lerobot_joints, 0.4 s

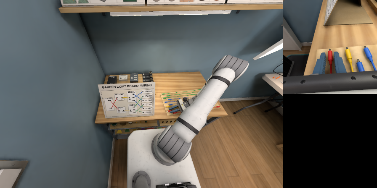R joints 47 57 115 36 64 5, 351 -140 23, -6 84 -54, 100 7 0, 19. Torso joints 520. Base. Camera -3 144 772, 59 -4 -80, -7 -100 0
{"j1.pos": 47.2, "j2.pos": 57.3, "j3.pos": 114.5, "j4.pos": 36.2, "j5.pos": 64.1, "j6.pos": 5.5, "grip.pos": 18, "t1.pos": 519.5, "forward.pos": 0.0, "left.pos": 0.0, "turn_left.pos": 0.0}

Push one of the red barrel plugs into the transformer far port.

{"j1.pos": 47.0, "j2.pos": 58.3, "j3.pos": 114.2, "j4.pos": 36.6, "j5.pos": 63.8, "j6.pos": 5.0, "grip.pos": 0, "t1.pos": 519.2, "forward.pos": 0.0, "left.pos": 0.0, "turn_left.pos": 0.0}
